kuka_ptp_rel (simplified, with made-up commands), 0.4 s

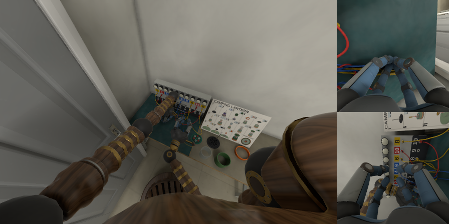R joints 0 -28 -25 113 -103 -59 -42, 511 -223 215, 81 -59 0, 42 57 -71, 36, tips 0 -27 179, 28 0 179, 0 28 179, -28 0 179. L joints -26 48 -26 31 11 -98 22, 663 -75 26, -18 33 -93, -93 25 27, 4, tips 0 10 181, 12 1 182, -2 -13 181, -11 0 181. Torso joints 511. Base. Head -10 54. Camera 106 -15 946, 57 -11 -81, -18 -98 0

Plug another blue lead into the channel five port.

R: GRIP(35.3)
L: PTP_REL {A1 -0.17, A2 0.40, A3 0.06, A4 -0.51, A5 0.06, A6 0.09, A7 -0.04}
L: GRIP(0.0)
L: SET_thumb({thumb_x 0.0, thumb_y 0.4, thumb_z -0.9})
L: SET_index({index_x 1.5, index_y -1.1, index_z -0.2})
